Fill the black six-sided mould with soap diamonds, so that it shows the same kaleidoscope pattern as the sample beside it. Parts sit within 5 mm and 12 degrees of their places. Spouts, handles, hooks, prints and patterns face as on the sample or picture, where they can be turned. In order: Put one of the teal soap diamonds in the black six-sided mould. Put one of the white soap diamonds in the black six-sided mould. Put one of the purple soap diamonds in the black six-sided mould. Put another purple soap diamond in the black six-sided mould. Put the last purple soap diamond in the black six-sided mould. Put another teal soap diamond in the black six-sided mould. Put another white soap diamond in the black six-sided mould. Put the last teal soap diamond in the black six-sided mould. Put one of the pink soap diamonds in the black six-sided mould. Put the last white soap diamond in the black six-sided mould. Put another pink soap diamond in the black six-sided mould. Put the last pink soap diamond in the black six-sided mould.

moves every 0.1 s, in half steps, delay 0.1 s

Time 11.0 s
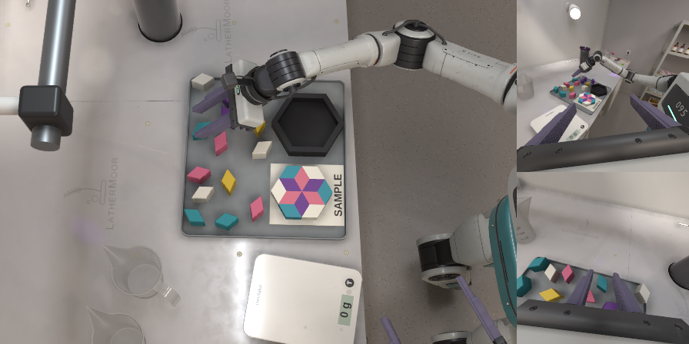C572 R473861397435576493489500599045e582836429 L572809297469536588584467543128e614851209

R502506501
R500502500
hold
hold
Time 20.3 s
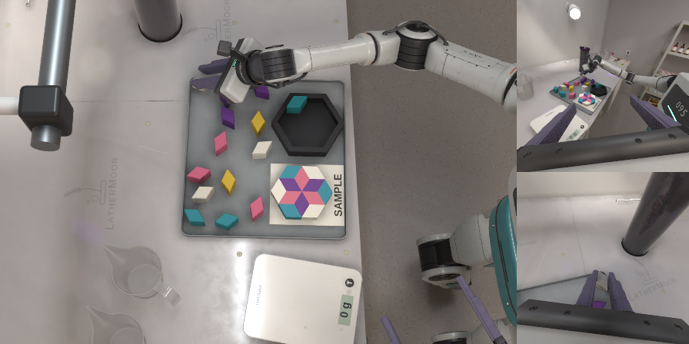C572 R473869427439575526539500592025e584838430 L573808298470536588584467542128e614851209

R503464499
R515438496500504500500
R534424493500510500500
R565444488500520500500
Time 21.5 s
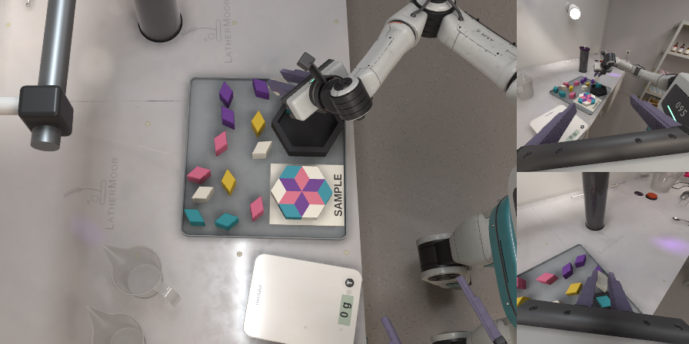C572 R520853417457574552577501564025e590822443 L573808298470536588584467542128e614851209

R583506481499526497500e499408508 Le500500500
R584510485499526497500e500410500
R559514491499520497500e497446497
R530516496e499478497
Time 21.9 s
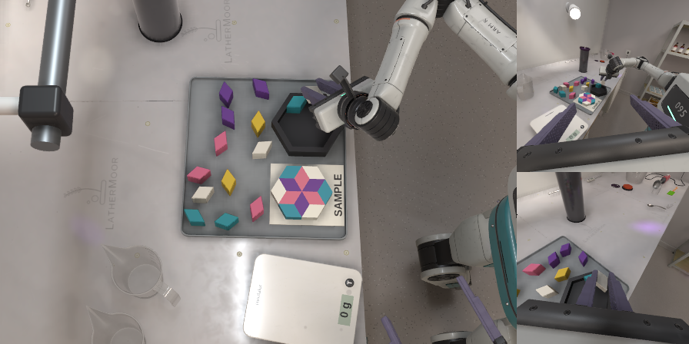C572 R536855414466574558587501550025e589806443 L573808297470536588584467542128e614851209

R512512499499504497500e497492497
R503506499e500490500
Re500494500
hold
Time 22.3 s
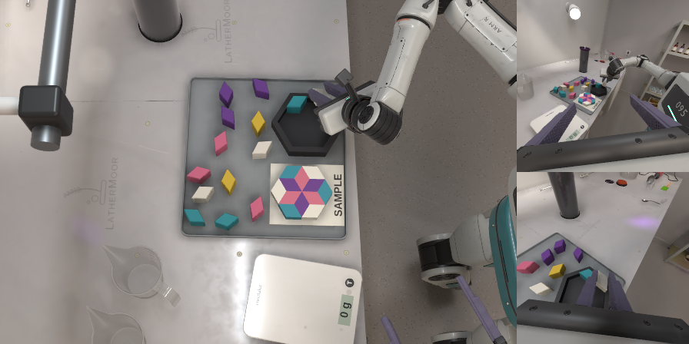C572 R537857414468575558587500548025e589804443 L573809298470536588584467542128e614851209

hold
hold
R500510500
R500522500e500496500
R500532500e500492500
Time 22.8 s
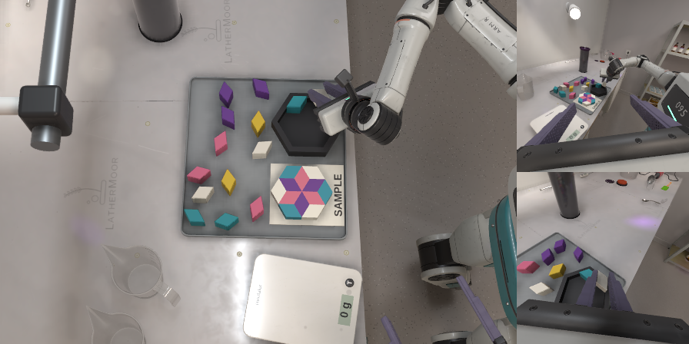C572 R537858414468575558588500548025e589804443 L573808298470536588584467542128e614851209

R500536500e497494497
R500532500e498496499
R500522500e497498497
R501514498e497498497
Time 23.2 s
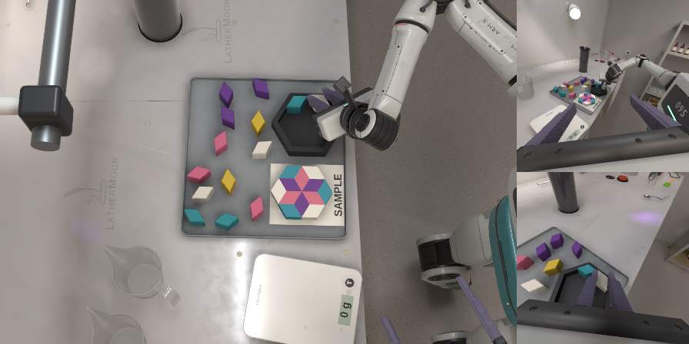C572 R537865414468575558588500548025e588803442 L573808298470536588584467542128e614851209

R501510498500500500510
R500504500500500500506
hold
hold
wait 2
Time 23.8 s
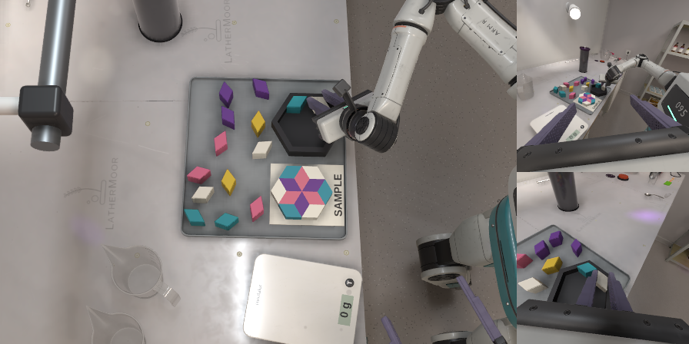C572 R537867414468574559587500548025e588803442 L573808297469536588584467542128e614851209

hold
hold
hold
R500500500
